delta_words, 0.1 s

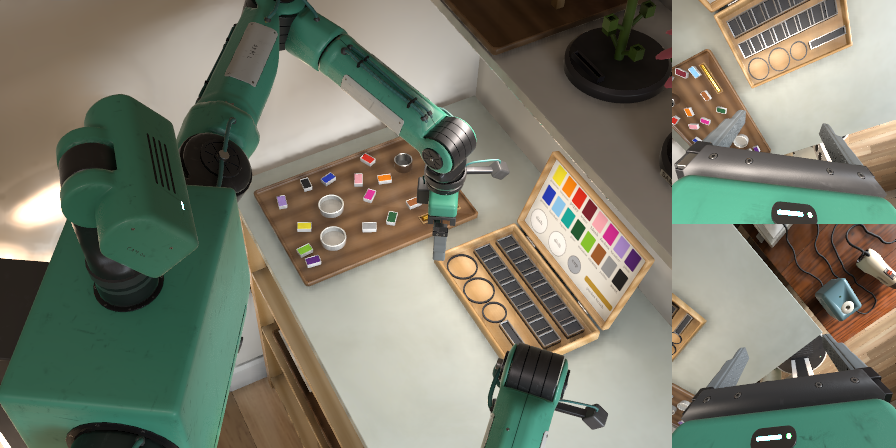R 217 1272 621, 0 100 0, -12 0 -99, 110. L 138 1281 1050, 0 100 0, -13 0 -99, 110. Camera 1509, -3 77 64, 100 4 0

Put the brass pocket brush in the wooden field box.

R right 0 L right 1 down 2 away 3 cw 2
